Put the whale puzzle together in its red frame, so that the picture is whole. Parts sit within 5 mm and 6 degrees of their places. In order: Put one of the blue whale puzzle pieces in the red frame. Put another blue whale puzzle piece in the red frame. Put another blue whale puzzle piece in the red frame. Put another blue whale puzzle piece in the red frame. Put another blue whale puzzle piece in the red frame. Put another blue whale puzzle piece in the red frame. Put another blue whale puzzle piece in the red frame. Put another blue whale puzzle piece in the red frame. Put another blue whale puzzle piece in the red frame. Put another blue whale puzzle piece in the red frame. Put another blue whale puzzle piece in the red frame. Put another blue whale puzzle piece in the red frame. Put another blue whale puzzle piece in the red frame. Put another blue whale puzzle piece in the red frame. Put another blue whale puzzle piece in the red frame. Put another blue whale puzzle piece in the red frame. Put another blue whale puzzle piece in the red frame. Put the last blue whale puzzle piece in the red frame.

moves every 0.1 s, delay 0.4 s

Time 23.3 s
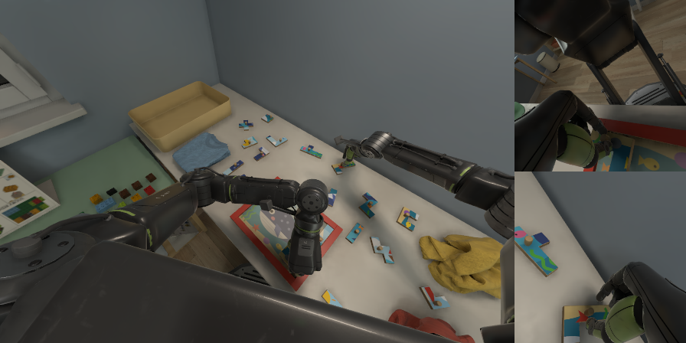C555 R588643362500600499529501596015t515526625i515568625m506544574r490540566l479539560e607566271 L518636267500600500512500599001t515466625i516443626m506456571r490459562l479460557e455602307

L498499500
L498500500
R499498500 L498500500
hold
hold
hold
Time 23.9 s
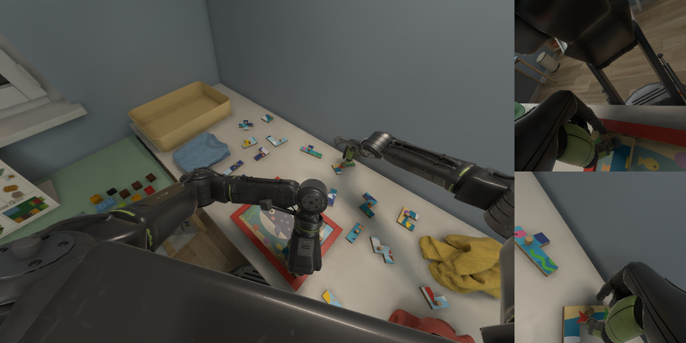C554 R587643362500600499529501596015t515526625i515568625m506544574r490540566l479539560e606566271 L518636268500600500512500599001t515466625i516443626m506456571r490459562l479460557e455602307

L499503498498499503500
L498507498497498505500
L498510498498498504500
L499511499
L499507499500500500500
hold
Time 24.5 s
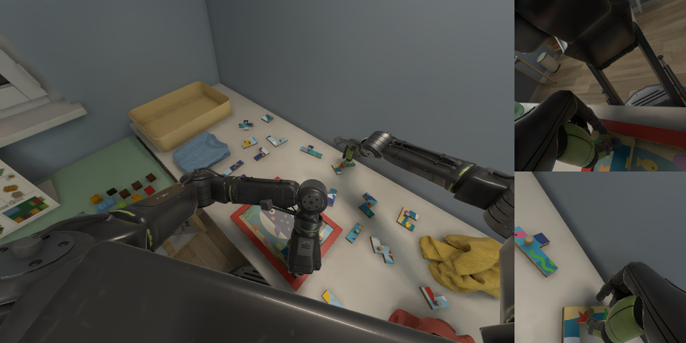C554 R588643362500600499529501596015t515526625i515568625m506544574r490540566l479539560e606566271 L518637267497600498511502599001t515466625i516443626m506456571r490459562l479460557e455602307

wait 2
L499499500
hold
L499503500
L499506499
L499507499
L498506499
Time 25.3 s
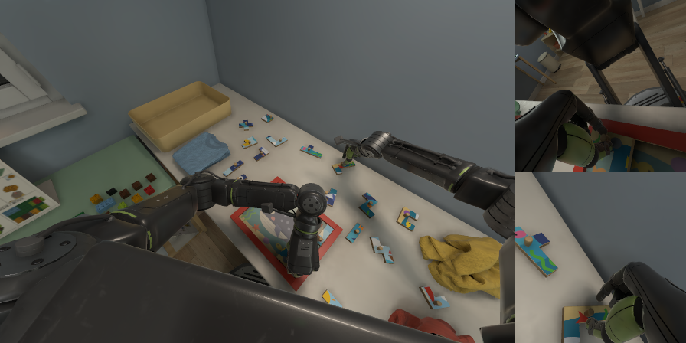C554 R588643362500600499529501596015t515526625i515568625m506544574r490540566l479539560e606566271 L517641267495600497510504599001t515466625i516443626m506456571r490459562l479460557e455604306

hold
L499501499
hold
hold
R498503498500500499500t500506500i500496500 L499499499t501497499i500503499
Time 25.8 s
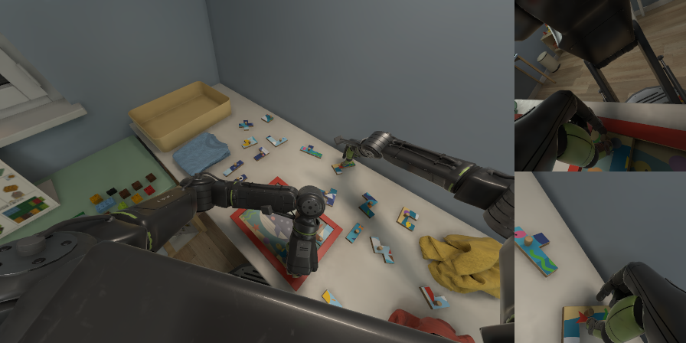C554 R588643362500600499529501596015t515526625i515568625m506544574r490540566l479539560e606566271 L517644267495600497510504599001t515466625i516443626m506456571r490459562l479460557e454605305

R498508497 Lt500499500i500501500
R499511498500500499500i500496500 L499499499t500501500i500499500
R500510499t500505500i500495500 Lt500503500i500497500
R499505499t500505500 Lt500505500i500495500
Rt500505500i500495500 L499497499t500509499i499489499m500500502r500500502l500500501
Rt500505500i501495500 L499488500t500506500i499491500
